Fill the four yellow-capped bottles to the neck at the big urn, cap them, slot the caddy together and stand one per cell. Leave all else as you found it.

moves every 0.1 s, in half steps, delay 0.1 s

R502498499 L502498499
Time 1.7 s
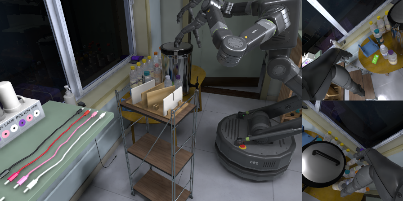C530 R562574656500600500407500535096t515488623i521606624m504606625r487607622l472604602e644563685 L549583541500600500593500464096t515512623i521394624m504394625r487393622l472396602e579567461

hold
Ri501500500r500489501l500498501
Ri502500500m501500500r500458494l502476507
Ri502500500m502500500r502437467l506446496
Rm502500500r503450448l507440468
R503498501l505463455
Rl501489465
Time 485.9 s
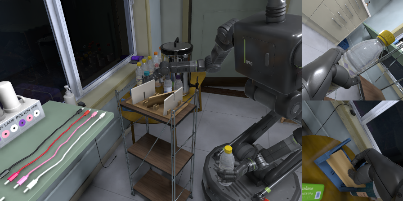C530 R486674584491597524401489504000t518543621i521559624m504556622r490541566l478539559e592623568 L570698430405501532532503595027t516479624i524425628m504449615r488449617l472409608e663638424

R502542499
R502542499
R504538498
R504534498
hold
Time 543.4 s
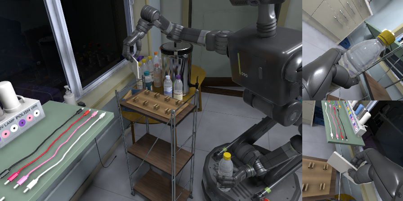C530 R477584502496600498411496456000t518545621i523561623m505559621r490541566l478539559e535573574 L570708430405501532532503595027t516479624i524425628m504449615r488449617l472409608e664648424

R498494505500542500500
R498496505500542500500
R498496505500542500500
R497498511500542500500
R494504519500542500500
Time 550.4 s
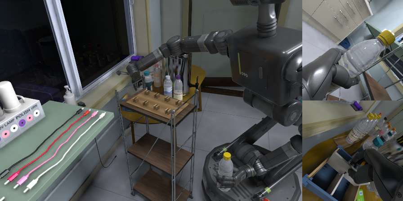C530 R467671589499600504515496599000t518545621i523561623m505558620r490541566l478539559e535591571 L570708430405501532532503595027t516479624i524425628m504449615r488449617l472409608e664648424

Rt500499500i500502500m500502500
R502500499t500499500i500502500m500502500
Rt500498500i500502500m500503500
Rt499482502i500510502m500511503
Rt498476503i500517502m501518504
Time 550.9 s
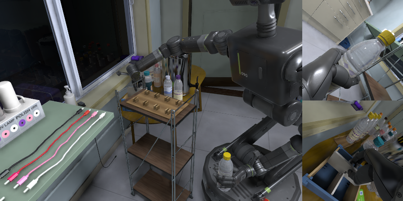C530 R467672589499600504514496599005t518542621i523564623m505561620r490541566l478539559e535591571 L570708430405501532532503595027t516479624i524425628m504449615r488449617l472409608e664648424

Rt498473502i500521501m501522503
Rt498481501i501515500m501516502
Rt499489500i501507500m500508501
Ri500501500m500501500
Rt500498500i500498500m500499500
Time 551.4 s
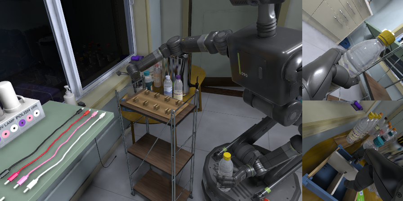C530 R467672589499600504514496599060t515512624i524587625m506586625r490541566l478539559e535591571 L570708430405501532532503595027t516479624i524425628m504449615r488449617l472409608e664648424

hold
R500490500
R500476500
R500460500
R502452499500498500500
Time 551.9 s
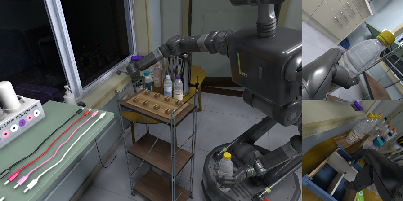C530 R467670589499600504514496599063t515508624i524586625m506586625r490541566l478539559e536591572 L570708430405501532532503595027t516479624i524425628m504449615r488449617l472409608e664648424

R502454499500492500500
R502466499500482500500
R501480502500472500500
R501490502500466500500
R503496501500462500500
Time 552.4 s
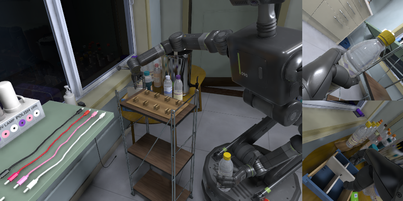C530 R467662589499600504504496600063t515508624i524586625m506586625r490541566l478539559e540586576 L570708430405501532532503595027t516479624i524425628m504449615r488449617l472409608e664648424

R504498503500460500500
R503498501499458498500
R501498502499458498500
R501498502499458498500
R501498502500460500500
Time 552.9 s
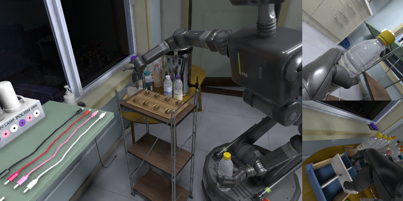C530 R467662590499600503474496596062t515508624i524586625m506586625r490541566l478539559e546582581 L570708430405501532532503595027t516479624i524425628m504449615r488449617l472409608e664648424

R503498501498460501500
R503498501500460500500
R501496502500460500500
R501498502500460500500
R501498502497460499500
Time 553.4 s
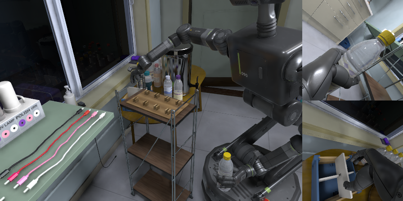C530 R467662591498600503440497580062t515508624i524586625m506586625r490541566l478539559e552577585 L570708430405501532532503595027t516479624i524425628m504449615r488449617l472409608e664648424

R501498502497460499500
R501498502500458500500
R504498503500458500500
R503498501500462500500
R501496502500468500500
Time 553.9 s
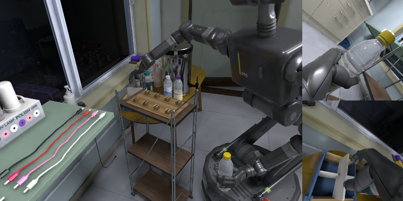C530 R468662591498600501416498554062t515508624i524586625m506586625r490541566l478539559e556573587 L570708430405501532532503595027t516479624i524425628m504449615r488449617l472409608e664648424

R500498500500476500500
hold
hold
hold
hold
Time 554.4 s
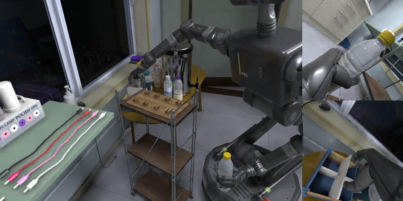C530 R468662591498600501408498539062t515508624i524586625m506586625r490541566l478539559e557572588 L570708430405501532532503595027t516479624i524425628m504449615r488449617l472409608e664648424

hold
hold
hold
R501498497
hold
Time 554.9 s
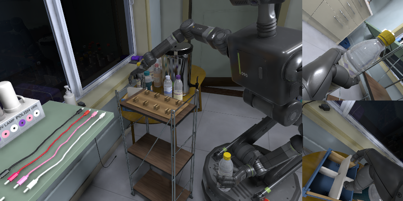C530 R468662591498600501408498540062t515508624i524586625m506586625r490541566l478539559e557572588 L570708430405501532532503595027t516479624i524425628m504449615r488449617l472409608e664648424

hold
R499504498500504500500
R499512498500506500500
R501516497500506500500
R502514499
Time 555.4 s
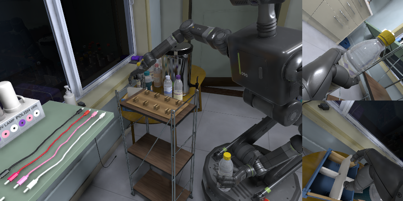C530 R467663591498600500409498542062t515508624i524586625m506586625r490541566l478539559e557573587 L570708430405501532532503595027t516479624i524425628m504449615r488449617l472409608e664648424

R502512499
R500512500500498500500
R500516500
R500522500499496498500
R502524499t500501500
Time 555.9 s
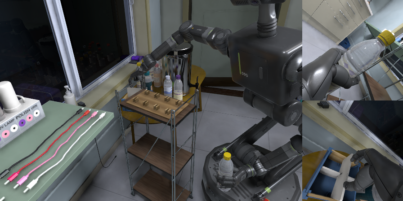C530 R467666591498600500409498542063t515507624i524585625m506586625r490541566l478539559e555574587 L570708430405501532532503595027t516479624i524425628m504449615r488449617l472409608e664648424

R502524499
R504522498
R502522499
R502522499
R501522497i500499501
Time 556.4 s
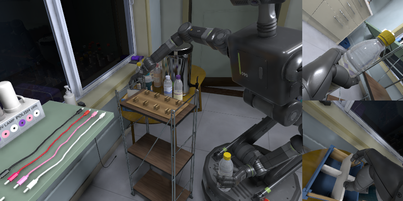C530 R467670591498600500409499541063t515508624i524586625m506586625r490541566l478539559e554577586 L570708430405501532532503595027t516479624i524425628m504449615r488449617l472409608e664648424

R501522497
R502520499
hold
Rt500501500
R504504498502500499500
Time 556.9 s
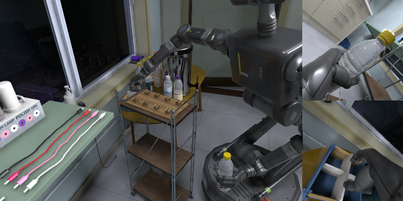C530 R467675591498600500409499541063t515508624i524585626m506586625r490541566l478539559e553579585 L570708430405501532532503595027t516479624i524425628m504449615r488449617l472409608e664648424

hold
Ri499500499
R502504499i499499499
hold
R502506499500502500500t499501501
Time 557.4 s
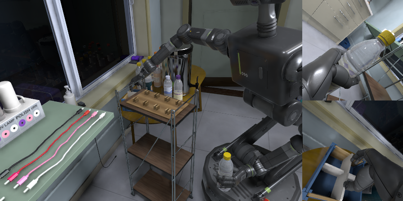C530 R467675591499600500409499541063t515508624i524586625m506586625r490541566l478539559e553579585 L570708430405501532532503595027t516479624i524425628m504449615r488449617l472409608e664648424

R502508499
R502512499499502498500
R502512499
R502512499t500502500i500498501m500498500 L500498500
R502512499500500500500t501508500i500495501m500495500r500500498l501501498
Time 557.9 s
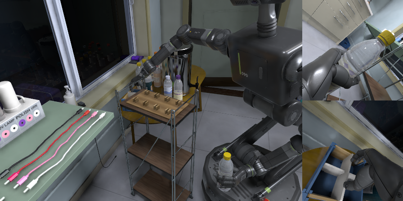C530 R467676591499600499409499542063t514508625i523585625m506586625r490541566l478539559e552579585 L570708430405501532532503595027t516479624i524425628m504449615r488449617l472409608e664648424

Rt501514499i500492500m500493499r500500497
R499504498t500498499i501502499m500502500r500499500l500500501
Ri501505500
Rr500500502
R502498499i500502500
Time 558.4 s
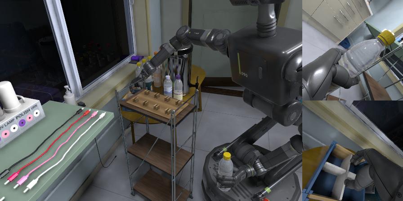C530 R467678591499600499409499542054t515514624i524582625m506582625r490540565l479539559e551580584 L570708430405501532532503595027t516479624i524425628m504449615r488449617l472409608e664648424

hold
hold
R502502499
R502506499
R502510499
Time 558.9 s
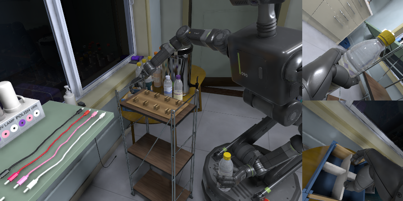C530 R467678591499600499409499542062t515508624i524586625m506585625r490540566l478539560e551580584 L570708430405501532532503595027t516479624i524425628m504449615r488449617l472409608e664648424

R499508498
R499508498
R501510497
R502514499
R502518499
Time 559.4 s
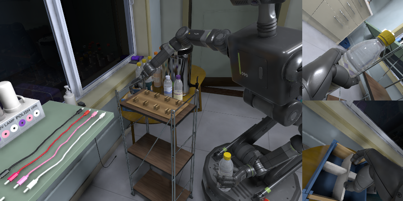C530 R467680591499600499409499542063t514507624i524586625m506585625r490540566l478539560e551582584 L570708430405501532532503595027t516479624i524425628m504449615r488449617l472409608e664648424

R502498499t501501501
hold
Rt501500501
R499500498
hold
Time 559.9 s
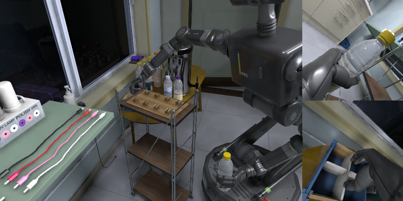C530 R467680591499600499409500542063t515508625i524586625m506585625r490540566l478539560e551581584 L570708430405501532532503595027t516479624i524425628m504449615r488449617l472409608e664648424

hold
R502496499t501501500 L499494498
R501486497501500502500e504492500 L499484498e501488502
R499470498e507482501 L498470496500500500500e499474503
R499452498e510472502 L499456498498500501500e497460504
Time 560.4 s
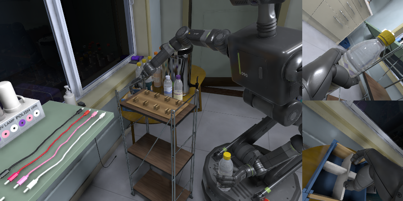C530 R467679591499600499409500542062t515509625i524586625m506585625r490540566l478539560e551581584 L570707430405501532532503595027t516479624i524425628m504449615r488449617l472409608e664648424

R500444500499500503500e512466501 L499448498e501454506
R499438498t500499499e514460501 L498438501e511448508
R500438500e513460502 L499438498e514446509
R501444497t500499500e511464499 L499442498e508448507
R501446497e511466499 L502448499e504448507
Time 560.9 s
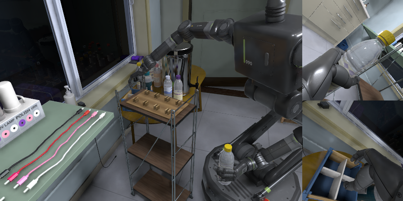C530 R467667591497600499409498542062t515508624i524586625m506585625r490540566l478539560e554572585 L569695430405500532532504595027t516479624i524425628m504449615r488449617l472409608e665636425

R501450497e510466497 L500450500e501450506
R502450499e507466496 L500450500e501450506
R502448499e507466496 L500448500e503450505
R501450497e507468496 L502450499e504450507
R501450497502500499500e507468496 L502448499e506450506
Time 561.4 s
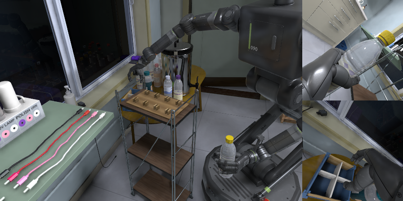C530 R467653591497600499409498542063t515508625i524586625m506585625r490540566l478539560e557563584 L569681430405501532532504595027t516479624i524425628m504449615r488449617l472409608e665624426

R501452497e506468494 L502450499e506450506
R500452500e506468494 L500452500e503452505
R502454499e506470494 L502454499501500497500e503452505
R502454499e508472494 L502452499e503452505
R502456499e507474492 L502456499e498452505
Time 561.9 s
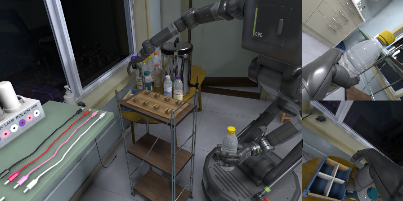C530 R467643591498600499409498542063t515508625i524586625m506585625r490540566l478539560e559555583 L569671430405501532532504595027t516479624i524425628m504449615r488449617l472409608e666612427

R501466497501500497500e505480488 L500466500e488456507
R501480497e503492489 L500478500e488470504
Re503504494 L500490500501500497500e496488502
Le505500502
L499498498
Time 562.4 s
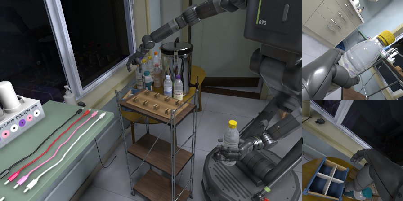C530 R468636591499600499409499542063t515508625i524586625m506585625r490540566l478539560e560551581 L570663430405501532532503595027t516479624i524425628m504449615r488449617l472409608e664603427

hold
hold
R499496498
B498497501
B494489505
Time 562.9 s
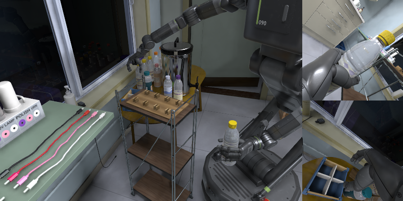C530 R468636591499600499409499542063t515508625i524586625m506585625r490540566l478539560e560551582 L570663430405501532532503595027t516479624i524425628m504449615r488449617l472409608e664603427

B489479510
B484470514
B479461518
B476454522
B473448525
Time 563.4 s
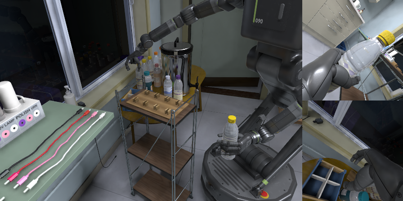C530 R464636598499600499408499539063t515508625i524586625m506585625r490540566l478539560e557552592 L573663441404501529529503596027t516479624i524425628m504449615r488449617l472409608e667603442

B471444526
B470441527
B470441527
B470443526
B471446526
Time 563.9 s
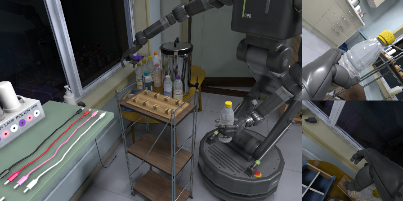C530 R455636614499600499405499530063t515508625i524586625m506585625r490540566l478539560e547551618 L577663467402501520520503598027t516479624i524425628m504449615r488449617l472409608e671603480

B474450524
B477456521
B481464516
B485472513
B491482509
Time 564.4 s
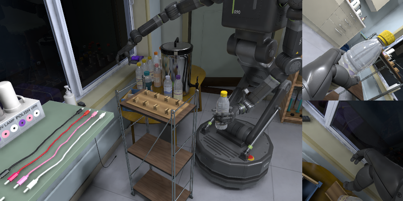C530 R444636629499600499402499521063t515508625i524586625m506585625r490540566l478539560e537551639 L579663494401501511511503599027t516479624i524425628m504449615r488449617l472409608e672603511

B496492504
hold
hold
hold
hold
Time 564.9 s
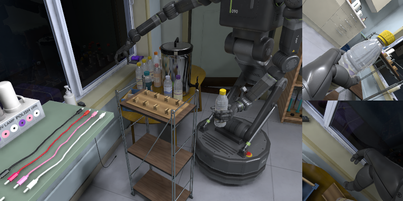C530 R442635630499600499402499520063t515508625i524586625m506585625r490540566l478539560e535551643 L580663498400501509509503600027t516479624i524425628m504449615r488449617l472409608e672603517

hold
hold
hold
hold
hold
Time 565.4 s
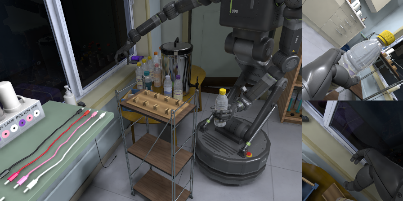C530 R442636631499600499402499520063t515508625i524586625m506585625r490540566l478539560e535551643 L579663498400501509509503600027t516479624i524425628m504449615r488449617l472409608e672603517

hold
hold
Re506514499
Re512526498
Re515534499
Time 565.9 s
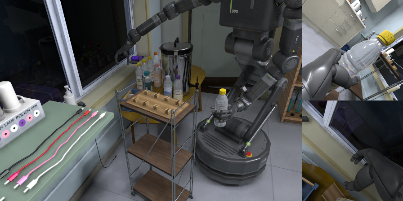C530 R442635631499600499402499520063t515508625i524586625m506585625r490540566l478539560e535552643 L580663498400501509509503600027t516479624i524425628m504449615r488449617l472409608e672603517

Re516534496
Re515534494
Re515536490
Re516540487
Re515540485
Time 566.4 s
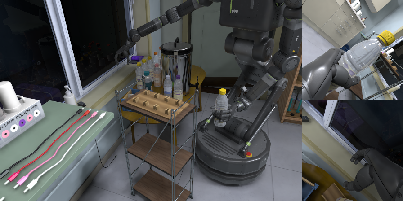C530 R442635631499600499402499520063t515508625i524586625m506585625r490540566l478539560e539560642 L580663498400501509509503600027t516479624i524425628m504449615r488449617l472409608e672603517

Re515540481
Re513540477
Re514542475
Re512542471
Re508534473
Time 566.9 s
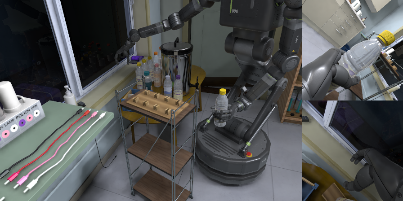C530 R442635631499600499402499520063t515508625i524586625m506585625r490540566l478539560e542569638 L579663498400501509509503600027t516479624i524425628m504449615r488449617l472409608e672603517

hold
hold
hold
R515500512500498500500t500504500i500494500m500495500
R531500529500494500500t500510500
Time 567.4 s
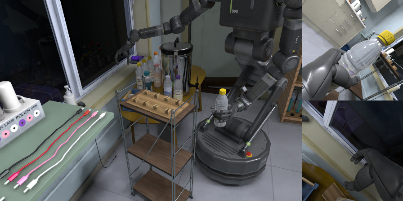C530 R442636631499600499402499520063t515508625i524586625m506585625r490540566l478539560e544574634 L580663498400501509509503600027t516479624i524425628m504449615r488449617l472409608e672603517

R548500547502490499500t500504500i500495500m500495500
R557500556502488499500t500504500i500495500m500495500
R564502566502486499500t500499500i500499500m501500500
R570506567500486500500t500509499i499496500m500497499r500500499l501500499
R568508568500486500500t500501500i500498500m500498500r500500499l501500500
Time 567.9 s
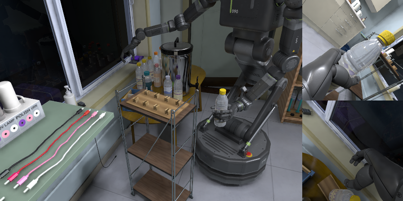C530 R453636642500600500401500512049t515514625i524578625m506578625r490540566l478539560e554572646 L580663498400501509509503600027t516479624i524425628m504449615r488449617l472409608e672603517

R562510562499488498500t500505500i500497500m500497500
R552510552501490497500t500499500i501500500m500499501r500500501
R542508541502492499500 L499498498
R527506524i500501500
R510502510500498500500
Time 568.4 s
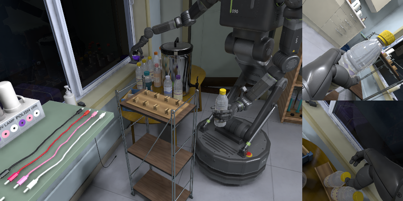C530 R468639656500600500400500502043t515518624i524576625m506576626r490540566l479539560e566568656 L580663498400501509509503600027t516479624i524425628m504449615r488449617l472409608e672603517

hold
hold
hold
hold
R503508494
